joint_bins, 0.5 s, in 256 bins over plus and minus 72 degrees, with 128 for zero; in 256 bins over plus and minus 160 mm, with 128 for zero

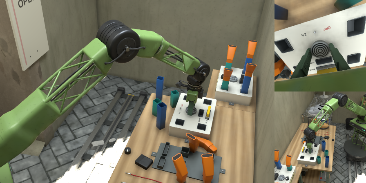R joints -4 54 72 0 53 50, 1042 67 67, 0 0 -100, 72 69 0, 53. Torso joints 562. Base. Camera 239 -874 1049, 38 72 -58, 89 -46 1

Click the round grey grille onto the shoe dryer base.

128 128 128 128 128 128 165 129 128 128 128
